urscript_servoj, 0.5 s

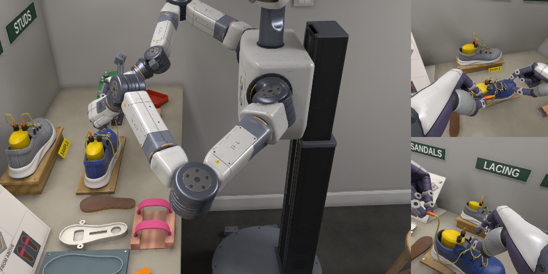R joints 112 40 -115 125 25 -50 121, 550 -18 215, 32 48 -82, 92 6 39, 5, tips 15 31 123, 16 58 124, 6 44 73, -10 40 65, -21 39 59. L joints 74 53 -57 117 78 -70 78, 523 104 247, -11 -62 -78, -99 -1 16, 0, tips 16 -38 124, 17 -53 126, 7 -44 69, -10 -42 61, -21 -40 55. Torso joints 632. Base. Camera 272 1180 870, -2 -84 -54, -100 3 -1
servoj([1.9487, 0.6901, -2.0114, 2.1857, 0.4375, -0.8708, 2.1169]) # right
rq_move(243) # right
set_thumb([0.015, 0.031, 0.123]) # right
set_index([0.016, 0.058, 0.124]) # right
set_middle([0.006, 0.044, 0.073]) # right
set_ring([-0.010, 0.040, 0.065]) # right
set_little([-0.021, 0.039, 0.059]) # right
servoj([1.2982, 0.9233, -0.9947, 2.0478, 1.3539, -1.2219, 1.3633]) # left
rq_move(255) # left
set_thumb([0.016, -0.038, 0.124]) # left
set_index([0.017, -0.053, 0.126]) # left
set_middle([0.007, -0.044, 0.069]) # left
set_ring([-0.010, -0.042, 0.061]) # left
set_little([-0.021, -0.040, 0.055]) # left
set_torso([0.632])
set_base([0.000, 0.000, 0.0000])

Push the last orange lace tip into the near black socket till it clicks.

servoj([1.9970, 0.6290, -2.0179, 2.1825, 0.4659, -0.8701, 2.0347]) # right
rq_move(235) # right
set_thumb([0.014, 0.031, 0.124]) # right
set_index([0.015, 0.062, 0.125]) # right
set_middle([0.006, 0.044, 0.074]) # right
set_ring([-0.010, 0.040, 0.066]) # right
set_little([-0.021, 0.039, 0.060]) # right
servoj([1.0956, 0.8483, -0.9956, 1.9430, 1.3572, -0.8892, 1.3209]) # left
rq_move(254) # left
set_thumb([0.017, -0.042, 0.123]) # left
set_index([0.017, -0.049, 0.125]) # left
set_ring([-0.010, -0.041, 0.061]) # left
set_little([-0.020, -0.039, 0.056]) # left
